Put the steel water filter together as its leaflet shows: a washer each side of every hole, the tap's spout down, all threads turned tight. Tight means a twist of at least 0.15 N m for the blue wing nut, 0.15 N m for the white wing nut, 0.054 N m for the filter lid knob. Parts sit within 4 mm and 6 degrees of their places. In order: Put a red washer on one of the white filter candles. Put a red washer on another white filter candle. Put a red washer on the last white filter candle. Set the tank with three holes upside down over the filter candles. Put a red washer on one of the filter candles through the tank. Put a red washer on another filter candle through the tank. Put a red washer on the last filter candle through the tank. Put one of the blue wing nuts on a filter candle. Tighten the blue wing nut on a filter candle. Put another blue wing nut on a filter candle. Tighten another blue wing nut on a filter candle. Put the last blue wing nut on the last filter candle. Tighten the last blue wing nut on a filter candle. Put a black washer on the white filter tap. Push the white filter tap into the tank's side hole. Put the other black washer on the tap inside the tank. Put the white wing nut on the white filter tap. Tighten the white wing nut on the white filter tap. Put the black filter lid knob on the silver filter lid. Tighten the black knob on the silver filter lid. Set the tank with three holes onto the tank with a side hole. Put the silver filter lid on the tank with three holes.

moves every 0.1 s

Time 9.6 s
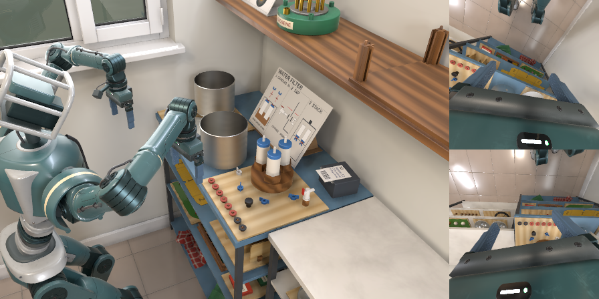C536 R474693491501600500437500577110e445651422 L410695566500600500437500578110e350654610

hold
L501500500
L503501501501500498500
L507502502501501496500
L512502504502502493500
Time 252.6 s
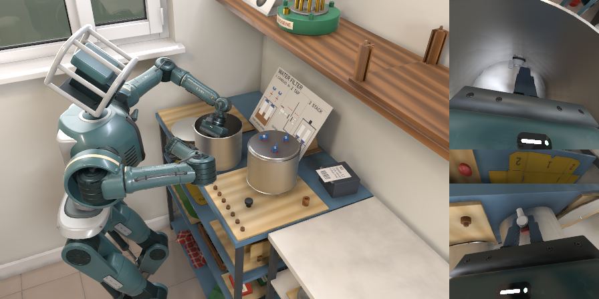C536 R475761591534576556426485565019e484694495 L481758602465584459424500565000e437689659

L498519501
L503519496
L509515491
L513509488e516501489
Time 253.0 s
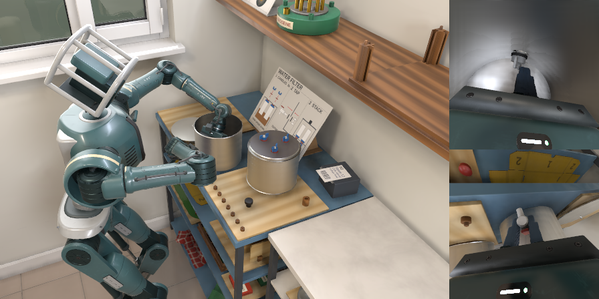C536 R475761591534576556426485565019e484694495 L481765602464584459424500565000e440692658

L516502487e518498488
L516495487
L512488489
L507483492
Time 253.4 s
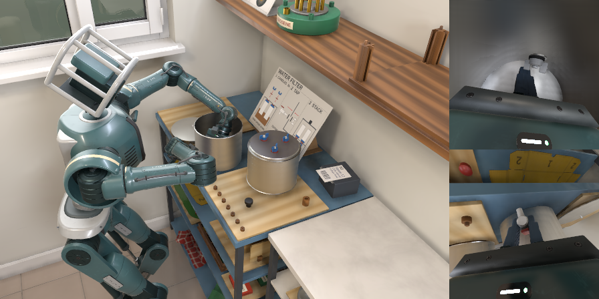C536 R475761591535575556426486566019e484694495 L487764596464584459424500565000e446691653

L501480497
L496480501
L490483506
L485488510
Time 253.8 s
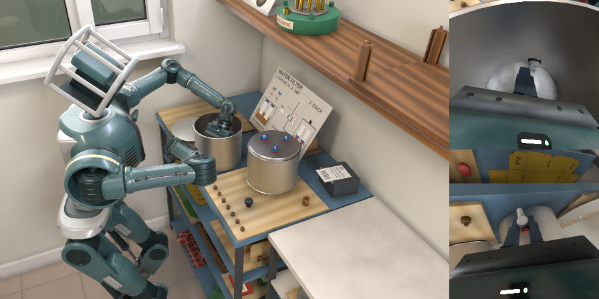C536 R475760591534575556426485565019e484694495 L486757597465584459424500565000e443689655

L484495512
L484502512
L485504511
L487506510
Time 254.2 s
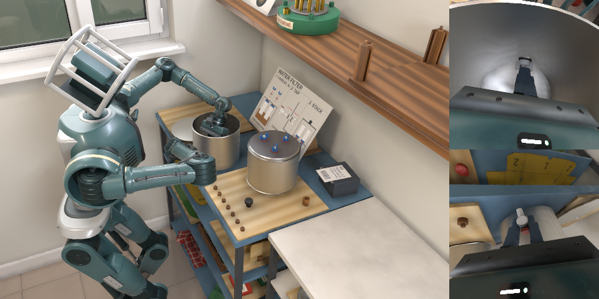C536 R474761591532575557424484563019e484694495 L482756600466584458424501565000e437689659

L491508507
L495510504
L496511503
L496513503
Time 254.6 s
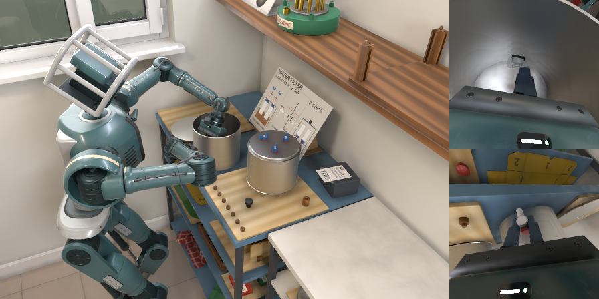C536 R474761591533575557424485564019e484694495 L480758602465584458424501565000e435690660

L496514503
hold
hold
L497511503
L497508503
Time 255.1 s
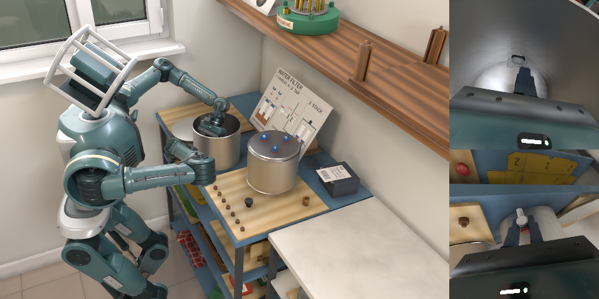C536 R474761591533575557424485563019e484694495 L480758602465583457424502565000e435690660

L499503503
R504500498499503500510 L500498503e503494498
L501495502
R502500499499502500513 L503491501
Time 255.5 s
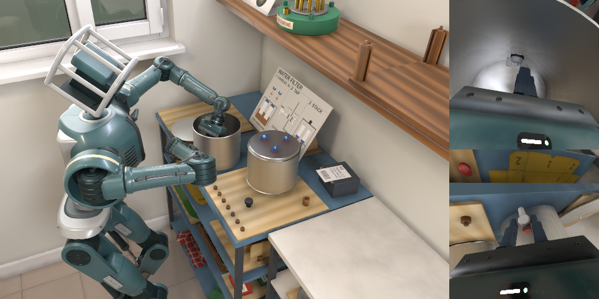C536 R475761591534576556425485565029e484694495 L480757603464584458424500565000e436688660

L505488501
R499500500500500500507 L508482501500500500510
L511470501500500500508
R499499499 L514460502500500500520
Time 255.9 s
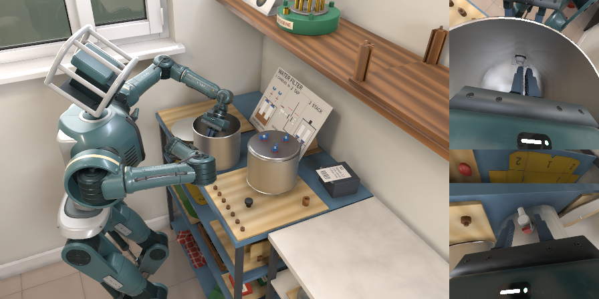C536 R475761591534576556426485565042e484694495 L483749604464584459424500565006e436686659

R498495496 L511460502
R496489492500500500508 L506465501500500500529
R494482486 L502469501
R495476480500500500512 L501471501500500500525e498488499
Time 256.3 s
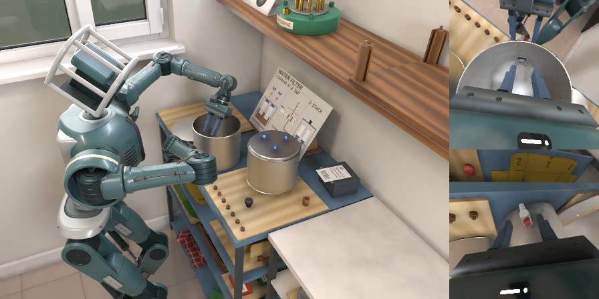C536 R473755586534576556425485565055e485691492 L486732605464584459425500566037e437682658

R506474473 L501472500e499487498
R519477467499502501513 L501473500500500500521
R529486462497506505500 L501473500
R535498457495512510504 L501473501500500501513
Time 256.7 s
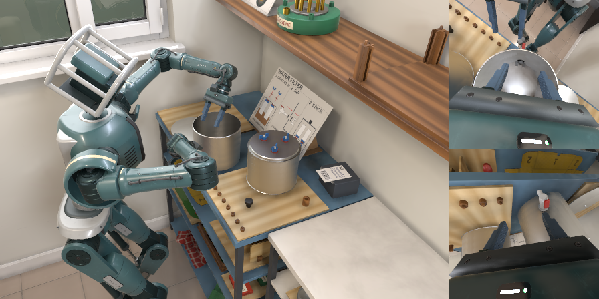C536 R482747572534579552430484570075e486682477 L486720605465584459425500566067e436677658

R535512452493519516500 L501478500
R532522449491525522504 L501485500
R525525448491527526500 L500493500
R517523449492527527504
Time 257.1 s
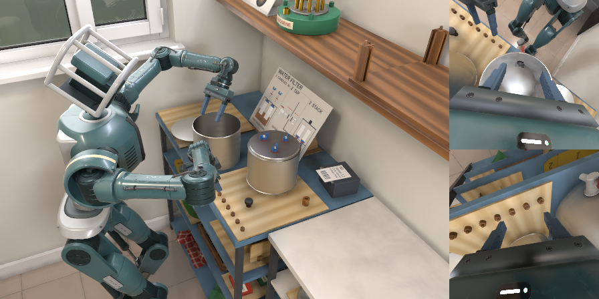C536 R494755550520593532466476591082e484683462 L486715605464584459424500566071e437675657

R510519451493527529500 L500500500
R505515454495526530503
R500511457498525530500
R497506461501524530504
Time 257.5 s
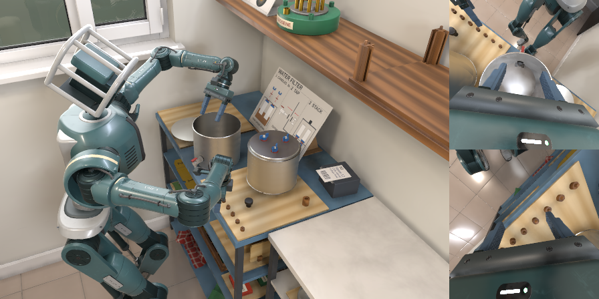C536 R496761531489596525512476596089e481689449 L486715605464584459424500566071e437675657

R496500465504524530500
R497495469506524530504e485515471
R500490472508524530500e483512471
R503486474511524529504
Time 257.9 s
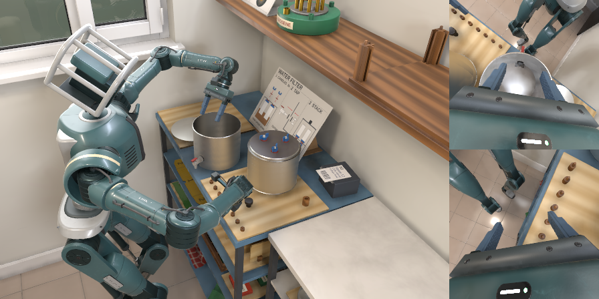C536 R495758518461581544554482582097e474696437 L486715605464584459424500566071e437675657

R507481475514525528500
R512475475517525526504
R518472472519525523500
R523470468521525521503
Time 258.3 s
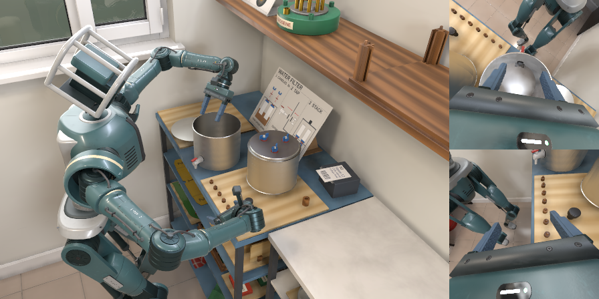C536 R501748507459551576584490553105e465702425 L486715605464584459424500566071e437675657

R528467463523525518500
R531466458523526515504e474506479
R531466453523525511500e473501480
R529468452521523508500
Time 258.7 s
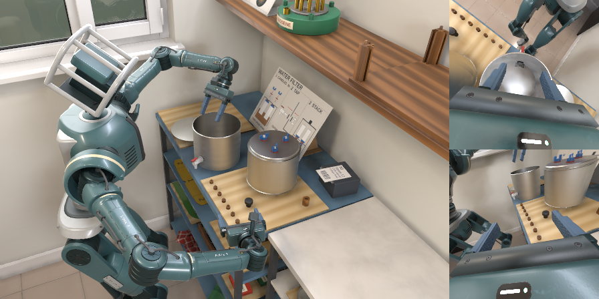C536 R514734488484515598599497516109e454705416 L486715605464584459424500566071e437675657

R523475459517519506500
R516483470512513504500
R508491484506507501500
R503497495
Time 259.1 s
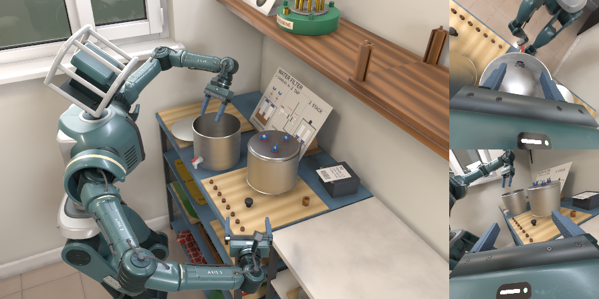C536 R519727477500500600600500500109e448705412 L486715605464584459424500566071e437675657

hold
hold
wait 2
B501500498
B503500496
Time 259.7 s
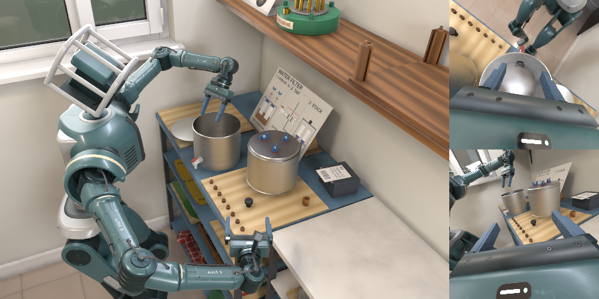C536 R519727477501500600600500499109e448705412 L486715605464584459425500566071e437675657

B505500493
B507500491
B508500489
B510499487
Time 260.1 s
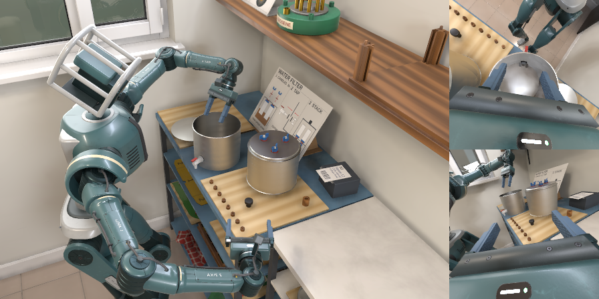C536 R521727474503500600600500497109e447705410 L491715602463584460426500568071e443675656

B510499486
B510499485
B510500486
B509500487
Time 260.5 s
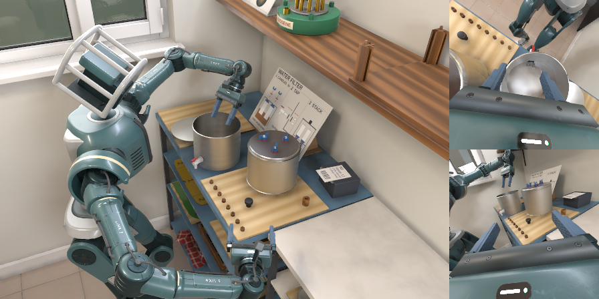C536 R522727469507500600600500493109e447705408 L498715598461584462429500571071e452675654

B508500489
B506500491
B505500494
B503500496
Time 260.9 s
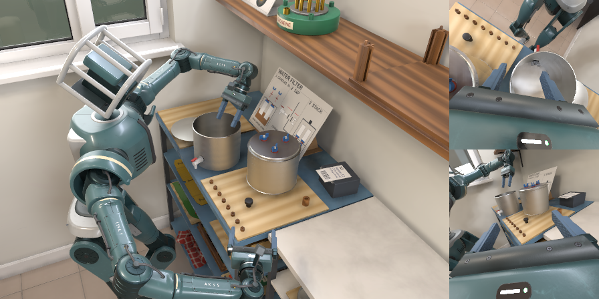C536 R523728465510500600600500490109e446705407 L502715595460584463431500573071e458675652

hold
B501500499
B501500498
B503500496
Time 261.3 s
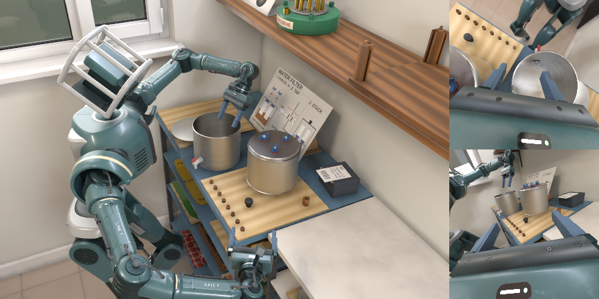C536 R523727465510500599599500490109e446705407 L503715595460584463432500573071e459675652

B504500495
B505500494
B505500493
B505499493
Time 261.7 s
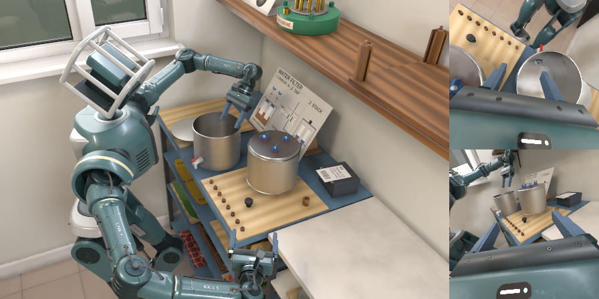C536 R524727463512500599599500488109e446705406 L506715593459584463433500574071e463675651

B505499493
B504500493
B504500494
B504500495
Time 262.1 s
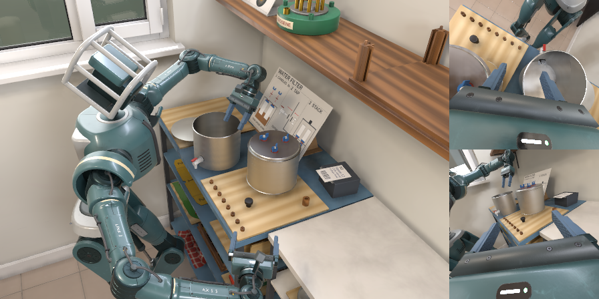C536 R525727460514500599599500486109e445705405 L509715591458584464434500575071e468675649

B503500496
B502500497
hold
hold
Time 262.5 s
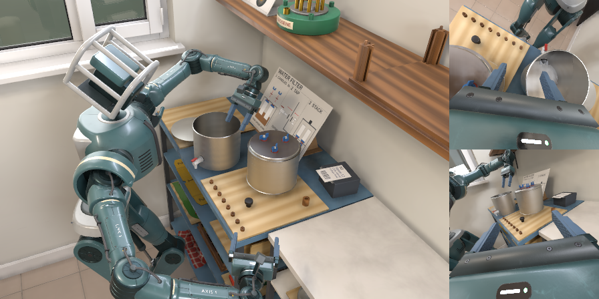C536 R525727459515500599599500485109e445705404 L511715590458584465435500576071e470675649

hold
L498502489502499498497
L496505475505498496494
L498511460508497493500
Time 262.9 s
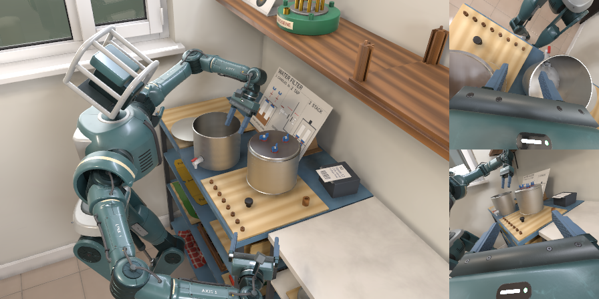C536 R525727459515500599599500485109e445705404 L510716583462587468433498575065e470674648

L502518450510495491497e519487478
L506524447511494491500
L509527448511494490497
L512530449510495490500
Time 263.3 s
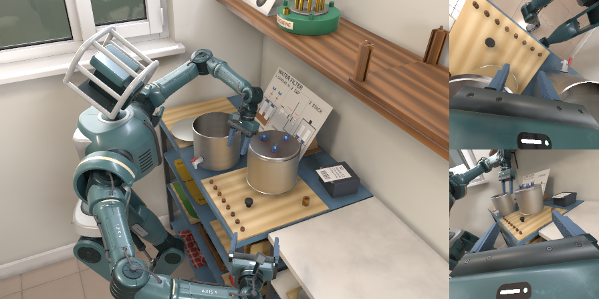C536 R525727459515500599599500485109e445705404 L512727561476595480427496569059e480670636

L514532450510495490496
L517534452510494490500e526494448
L519535455510494489497
L522537459509494489500
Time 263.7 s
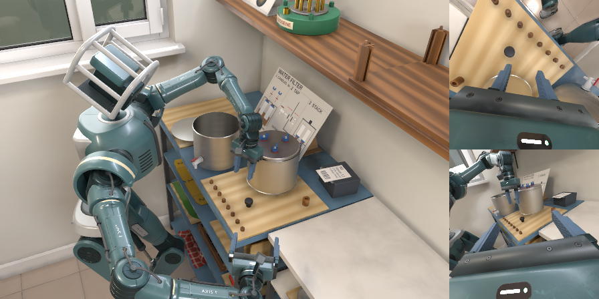C536 R525728459515500599599500485109e445706404 L519741542491599494422497562052e492668614

L523539465508494489500
L517534478506496493500
L508526492
L503515500
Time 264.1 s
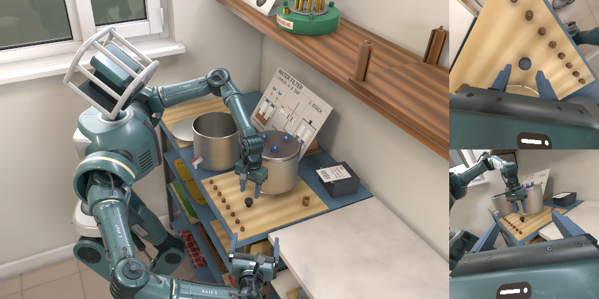C536 R525728459515500599599500485109e445705404 L524754534499600500419499558052e497673599

L502506501499500499500
L501500500500500499500
hold
L500501500500500500497
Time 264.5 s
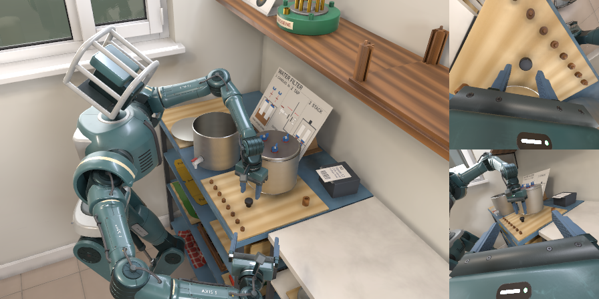C536 R525727459515500599599500485109e445705404 L525754534500600500419500558051e497673599

L499507500
L498513500500500500497
L497519499
L497522499
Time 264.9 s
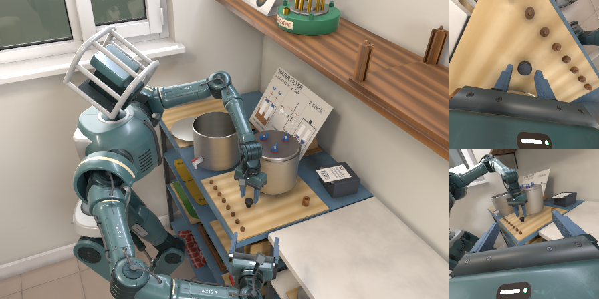C536 R525727459515500599599500485109e445706404 L524760534500600500419500558046e498676598

L498518500
L500511500500500499474
L500505500
L500502500500500500500
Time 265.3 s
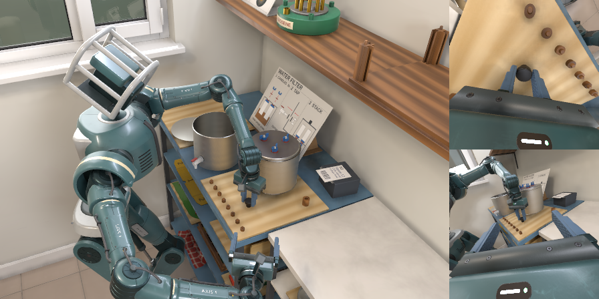C536 R525727459515500599599500485109e445706404 L524765534501600500419500558031e498679597

hold
L500499500
L499494498e499493498
L497485498499498500500
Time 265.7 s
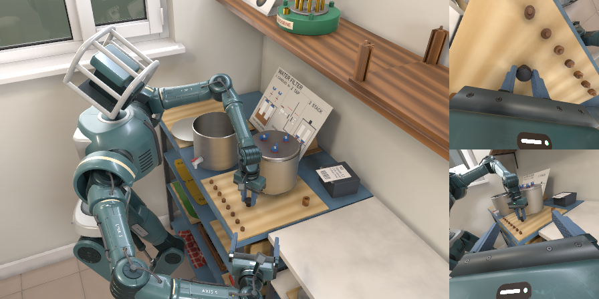C536 R525727459515500599599500485109e445705404 L523763533500600500418500558030e498678597

L492473507497491498500
L487463520495482496500
L484458530493476495500
L483458535492473496500
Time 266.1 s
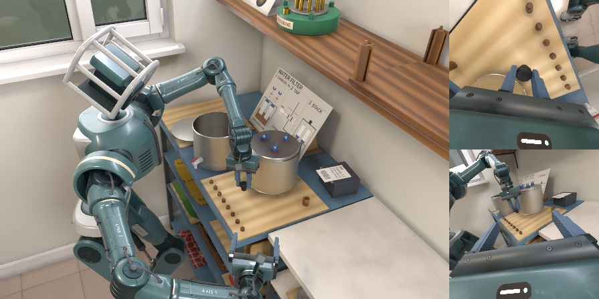C536 R525727459515500599599500485109e445705405 L518748542507599493406509534030e493667610

L483459537491471497500e467473552
L483460539491471497500e461477552
L482463541491471498500e457486553
L481466542490471500500e453494554
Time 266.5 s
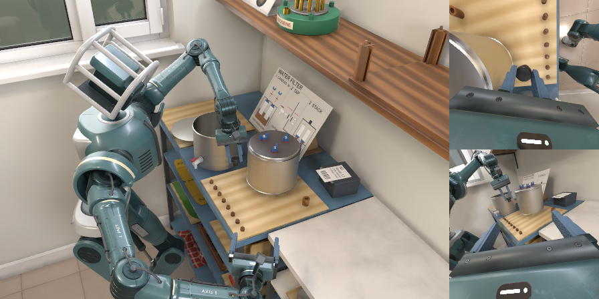C536 R525728459515500599599500485109e445706404 L512733557516598485401515496030e477658632

L479470545490470501500
L478474548490470502500
L477480550490470503500e446536551
L477484551491470504500e446548547
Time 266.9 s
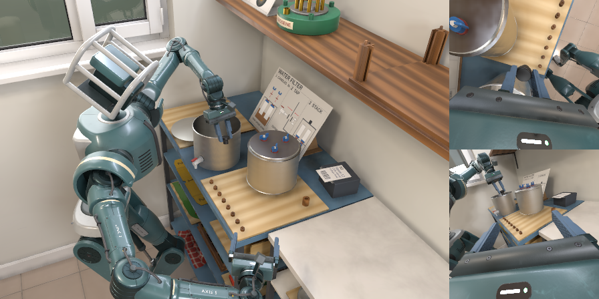C536 R525728459515500599599500485109e445706404 L501721579522595477415508449030e455665654

L476490553492471505500
L475494554492471506500
L474498554493472507500
L474500555494472508500
